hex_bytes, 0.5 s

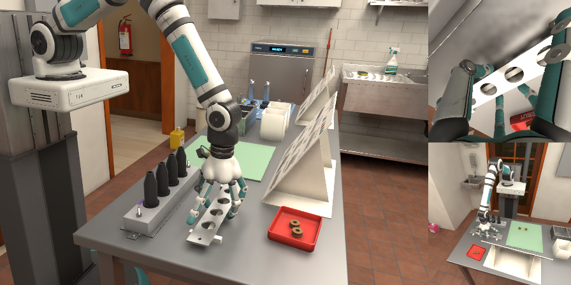R 33 467 740, 0 100 0, 95 0 -33, 67, tips 0 -31 147, 113 -37 129, 28 38 146, -27 37 147, -113 -37 129. Base. Camera 1348, 1 36 93, 100 -4 0

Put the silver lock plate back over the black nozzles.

8008008008008008009B08007FA7F47CC80D82C7E27E17FA81E7DD7FC81980E817800800800
